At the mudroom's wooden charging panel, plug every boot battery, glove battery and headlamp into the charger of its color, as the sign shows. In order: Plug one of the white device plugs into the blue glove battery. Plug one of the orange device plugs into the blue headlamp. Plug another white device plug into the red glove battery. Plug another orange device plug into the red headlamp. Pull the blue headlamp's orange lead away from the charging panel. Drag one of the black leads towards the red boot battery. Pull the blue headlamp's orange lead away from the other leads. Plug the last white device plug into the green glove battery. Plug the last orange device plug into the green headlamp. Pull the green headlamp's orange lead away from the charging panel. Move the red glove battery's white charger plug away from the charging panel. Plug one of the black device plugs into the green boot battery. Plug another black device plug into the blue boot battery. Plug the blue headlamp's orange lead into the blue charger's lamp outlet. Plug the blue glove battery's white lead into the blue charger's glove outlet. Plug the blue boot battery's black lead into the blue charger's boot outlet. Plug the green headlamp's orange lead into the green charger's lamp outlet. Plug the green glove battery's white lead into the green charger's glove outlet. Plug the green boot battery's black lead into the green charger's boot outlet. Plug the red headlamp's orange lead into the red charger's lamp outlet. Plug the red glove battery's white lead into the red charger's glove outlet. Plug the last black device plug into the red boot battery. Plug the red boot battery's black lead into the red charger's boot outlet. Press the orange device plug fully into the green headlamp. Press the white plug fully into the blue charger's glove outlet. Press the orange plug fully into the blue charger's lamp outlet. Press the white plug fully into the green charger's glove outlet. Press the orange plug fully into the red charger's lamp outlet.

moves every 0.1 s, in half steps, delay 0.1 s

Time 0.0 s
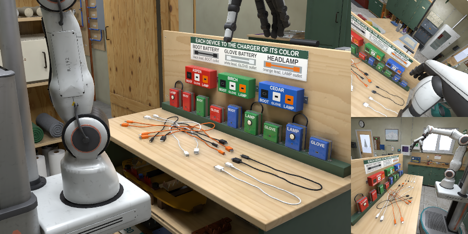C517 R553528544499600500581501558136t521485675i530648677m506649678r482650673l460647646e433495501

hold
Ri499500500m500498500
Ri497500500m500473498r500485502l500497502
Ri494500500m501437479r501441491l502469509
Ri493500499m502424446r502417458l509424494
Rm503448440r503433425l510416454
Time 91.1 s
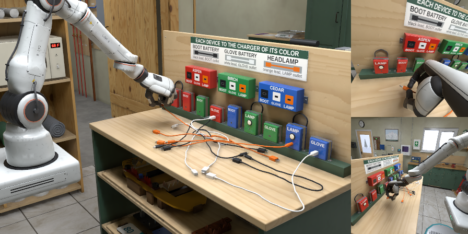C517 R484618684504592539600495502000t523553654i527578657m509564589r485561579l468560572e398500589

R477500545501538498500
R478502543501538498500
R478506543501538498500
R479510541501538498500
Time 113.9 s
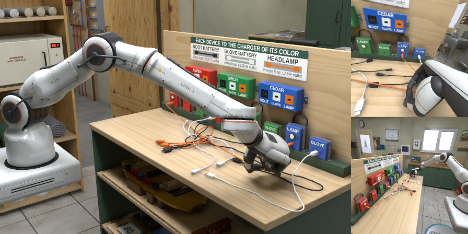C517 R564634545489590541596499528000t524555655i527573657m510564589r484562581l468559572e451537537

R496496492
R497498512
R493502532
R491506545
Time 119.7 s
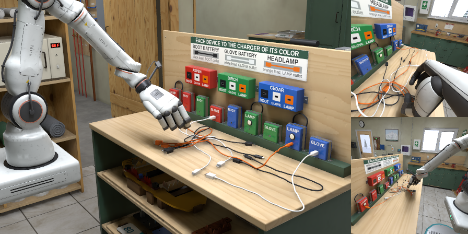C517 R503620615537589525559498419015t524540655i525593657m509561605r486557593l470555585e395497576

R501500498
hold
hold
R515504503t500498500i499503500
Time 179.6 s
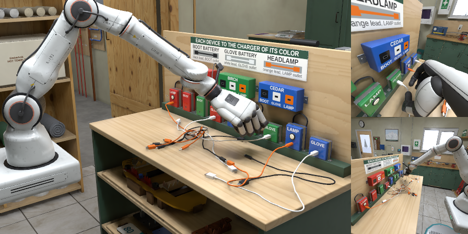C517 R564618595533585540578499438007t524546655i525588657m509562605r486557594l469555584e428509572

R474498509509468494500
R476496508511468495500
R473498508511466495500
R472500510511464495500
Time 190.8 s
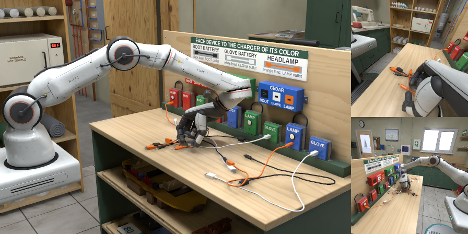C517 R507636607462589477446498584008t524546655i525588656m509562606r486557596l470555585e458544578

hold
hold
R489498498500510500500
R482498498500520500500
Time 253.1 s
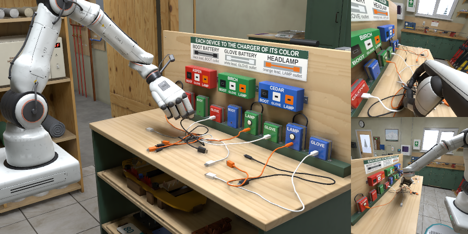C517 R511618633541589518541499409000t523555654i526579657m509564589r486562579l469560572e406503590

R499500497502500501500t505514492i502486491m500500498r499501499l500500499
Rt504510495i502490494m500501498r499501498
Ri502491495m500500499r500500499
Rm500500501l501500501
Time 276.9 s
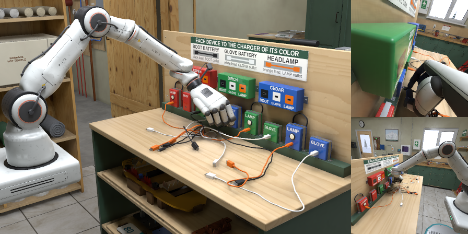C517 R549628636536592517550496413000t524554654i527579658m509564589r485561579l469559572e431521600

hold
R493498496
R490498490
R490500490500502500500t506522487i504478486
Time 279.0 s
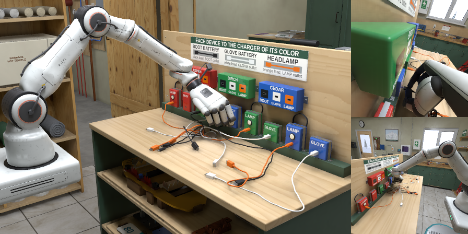C517 R548628636535592516550496413000t526553655i526579658m509564589r486561579l469559572e431521600

Rt503522487i502478486
R497496498t504524486i499476483
R490496493500502500500t505521488i501478485l500501500
R490498490t505517490i502483489m500501499r500501499l500501499
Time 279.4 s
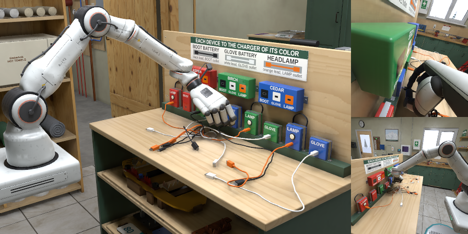C517 R548628636536592516550496413000t525554655i527578658m509564589r486561579l469559572e431520600

R492498494t504513493i502488493
Rt503512493i501490494l501500500
R498498499m500499500
Ri502490495m500499501
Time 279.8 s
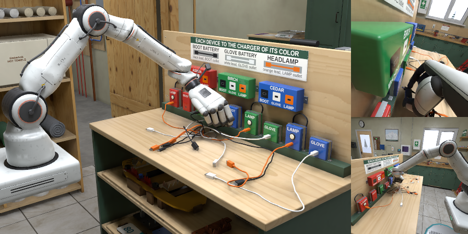C517 R547628635536592516549496413000t526553656i526578657m509565588r486562578l468560571e430520600

hold
hold
R504500501500494500500r500499501l501500501
R509502504500488500500
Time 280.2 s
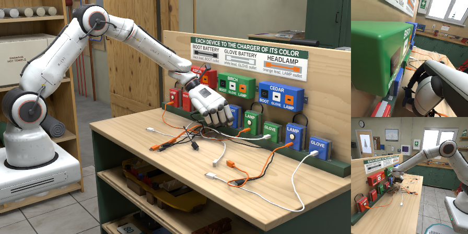C517 R547628635535592516549496413000t527553655i526578657m509564589r486562578l468560571e430520599

R509502504
R506500502
R503496502
R501492503t502514492i502488493
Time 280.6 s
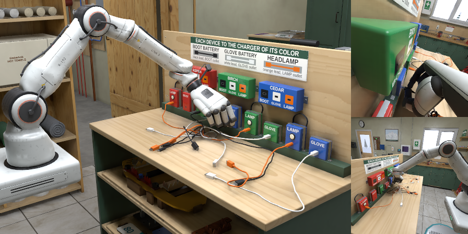C517 R549629636534592518553496416000t527553655i526578657m509564589r486561579l469560572e431520599

R499492504t502517491i502486492
R498492503t502519490i503484491
Rt503521488i504482489
R499496502t503523486i504480487
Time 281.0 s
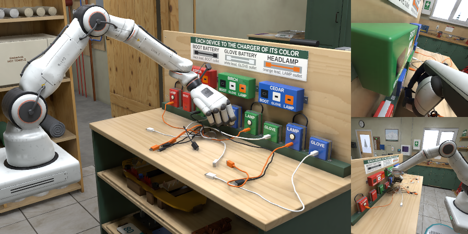C517 R549627637535592518553496416000t527553656i527578657m509564589r486561579l469560572e431520599

R502498501t503521488i503482489
R501502498t503520488i504483490
R503502499t503521488i504482490
R504502501t503523486i504480488
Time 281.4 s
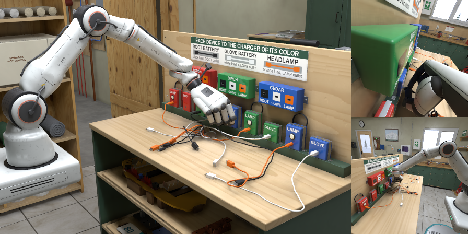C517 R549627637535592518554496416000t526553656i526578657m509564589r486561579l469560572e431520599

Rt504525484i505478486
hold
Rt503525484
hold
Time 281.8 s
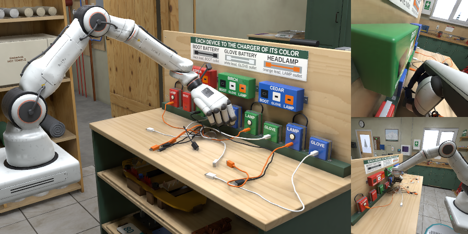C517 R549628637535592518553496416000t526553655i526578657m509564589r486561579l469560572e431520600

Rt504529481i506475483
R503500502t504531479i506473481
R508498503t505532478i507472480
R509498504500502500500
R508496506
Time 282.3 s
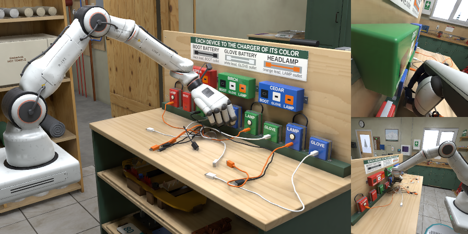C517 R550628637535592518553496415000t526554655i526578657m509564589r486561579l469560572e432521600

R510498507
R511498505
R514498507t504531480i507471479
R514498507
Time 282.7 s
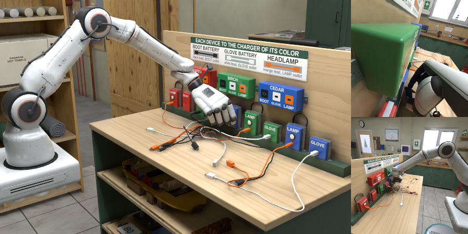C517 R550628638535592518553496415000t525554655i526578657m509564589r486561579l469560572e432522601

hold
R508498506
hold
hold
R504498501506500492500
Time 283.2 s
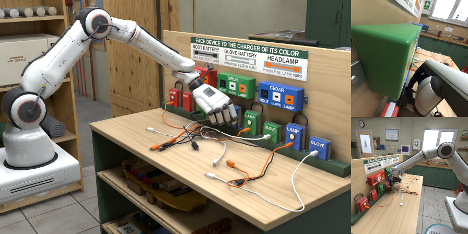C517 R551628638535592518552496415000t524554655i526578657m509564589r486561579l469560572e432522601

R499498497510500485500
R498498499510500490500
hold
hold
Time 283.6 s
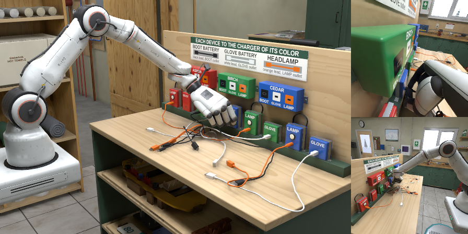C517 R551628638541588522552497415000t524554655i526578657m509564589r486561579l469560572e431520599

R503494502493500507500
R505492503489500512500
R507494504493500510500
R507494504
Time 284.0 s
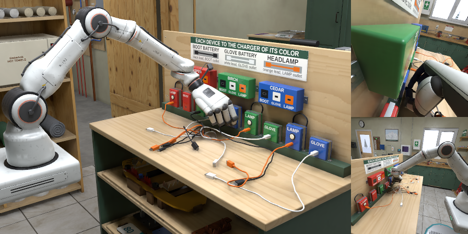C517 R551628638534592517553496415000t524554655i526578657m509564589r486561579l469560572e432522601

R508496506
R510496507
R512496508
R513496509
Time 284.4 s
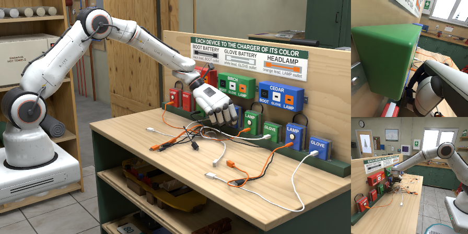C517 R551628638534592517552497415000t524554655i526578657m509564589r486561579l469560572e433523601

hold
hold
R505498503507500490500
R499498497511500483500
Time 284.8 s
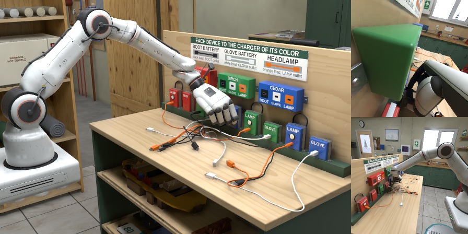C517 R551628638537591519552497415000t523554655i526578657m509564589r486561579l469560572e432522600

R497498498
R498496499502500497500
R500496500
hold
hold
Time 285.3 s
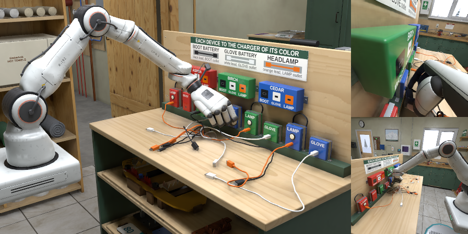C517 R551628638541589522552497415000t523554655i526578657m509564589r486561579l469560572e431520600

R503494502496500507500
R505494503491500513500
R507494504493500510500
R507496504
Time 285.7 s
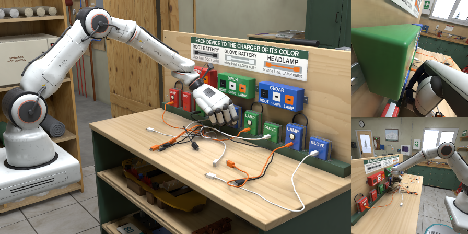C517 R551628638534592518552497415000t523554655i526578657m509564589r486561579l469560572e433522601

R508496506
R510496507
R512498508
R513498509
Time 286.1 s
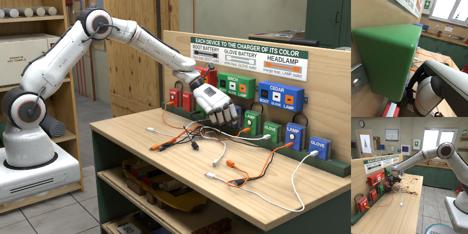C517 R551628638534592518552497415000t523554655i526578657m509564589r486561579l469560572e433523601

hold
hold
hold
R505498503506500492500
R498498499510500485500
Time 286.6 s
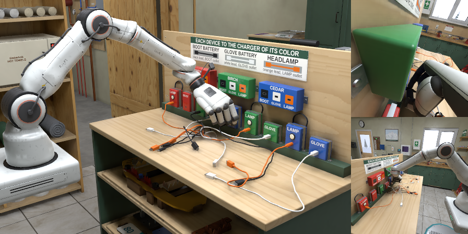C517 R552628639537591519552497415000t522555655i526578657m509564589r486561579l469560572e432522601

R498498499508498488500
hold
hold
hold
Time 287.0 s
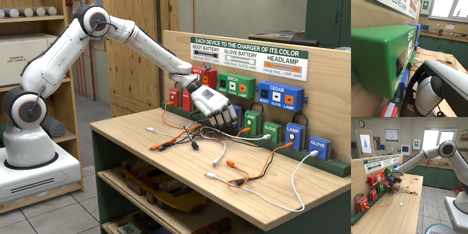C517 R552628639541589522553497415000t522554655i526578657m509564589r486561579l469560572e431520600

hold
Rt505523486i505477485
Rt502508496i502491496
Rt500499500i500501500
Rt500499500
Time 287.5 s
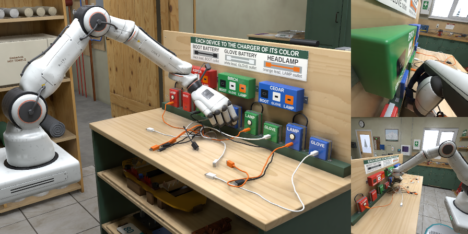C517 R552627639541589522553497415000t522554655i526579658m509564589r486561579l469560572e431520599

Rt500498500i499502500
Rt500497500i499502500
Rt500494500i499506500m500499503r500499502l500499502
Rt501495500i499506499m500499508r500500505
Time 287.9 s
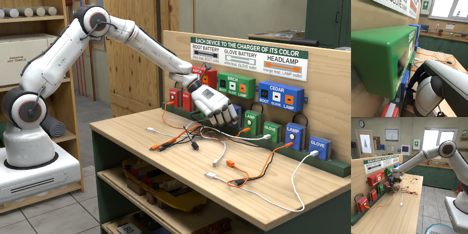C517 R552627639541588522553497415002t522550655i525583658m509564589r486561580l469559572e431520600

Rt502498500m500499508r500498505l501497507
Ri500500499m500500509r500495506l501498504
Ri500499500m500502505r500497506l501498507
Rm500500503r500498505l501499506
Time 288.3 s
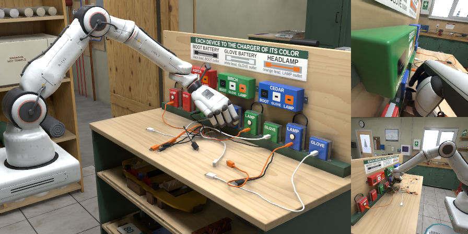C517 R552628639541588522553497415006t524548655i525586657m509563600r486556588l469556579e431520600

Ri500499500m500500503l501499505
Rr500500503
Rm500500503
R497498498r500501502l500500501
R492494494m500499502
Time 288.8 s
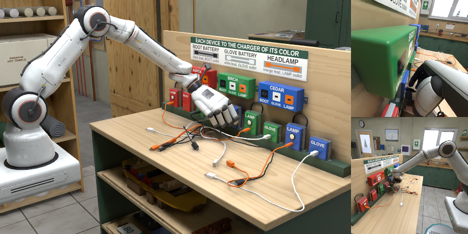C517 R552628639541588522553497415005t524548655i525586657m509562604r486557593l470555584e431520599

R487490491
R480482487
R473474482t501497500i500502500
R463466473500496500500t500494500i499505500
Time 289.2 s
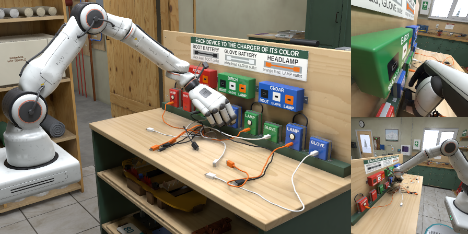C517 R548624636541588522553497415005t524547655i525586657m509562605r486557593l469555585e427516597

R458462459500488500500t500495500
R462464445500476500500
R467470434501466498500
R470474427503462499500
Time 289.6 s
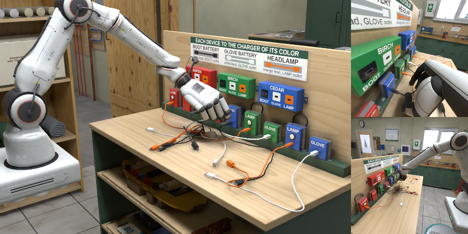C517 R540617626538588529566496425012t524542655i524591657m509562605r486557593l469555585e417505586

R471476418506462499500
R479480406506462499500
R487486402507464500500
R498494417507470500500
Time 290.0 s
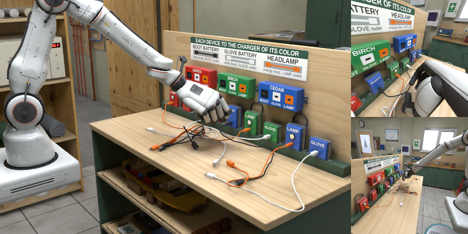C517 R535613608528586542585499447012t524542655i524591657m509562605r486557593l469555585e406499571

R509500436506478499500
R516504448503482499500
R518504449504482501500
R523504434506476502500
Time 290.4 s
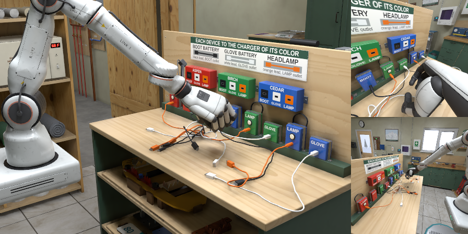C517 R537614596520584550592501461012t524542655i524591657m509562605r486557593l469555585e409499566

R531508419506470502500
R534510417504466501500
R534510421504464501500
R530508426504464498500
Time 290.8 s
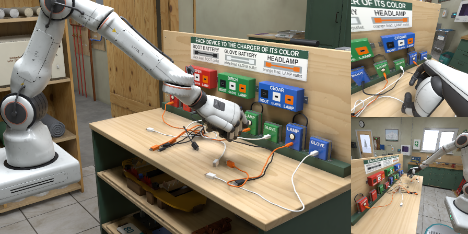C517 R543616579505583556599503485012t524542655i524591657m509562605r486557593l469555585e422505557

R528508430502466497500
R525506437499466497500
R523506441498466496500
R521506444496466495500
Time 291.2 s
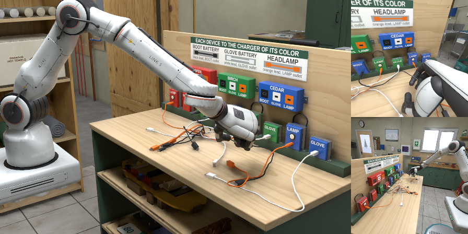C517 R548618565492583555599502512013t524542655i524591657m509562605r486557593l469555585e435515547

R521506447493466496500
R521504451492466494500
R519504455490466493500
R517504456489468495500
